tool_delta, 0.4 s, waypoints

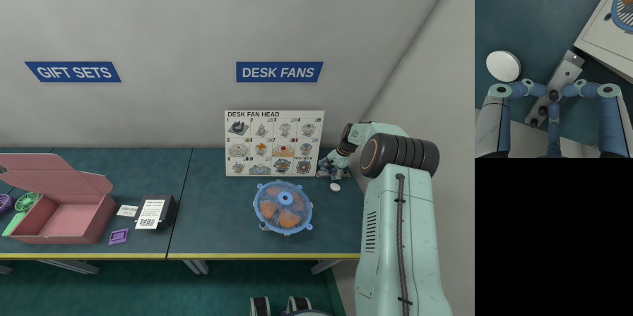R 461 693 529, 0 100 0, 1 0 100, 26, tips 0 -21 133, 19 11 132, -18 11 132. Base. Camera 708, 0 74 67, 100 0 0

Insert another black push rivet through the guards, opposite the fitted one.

R500500500500500501490t500505500i496497500m504497500 B500499500
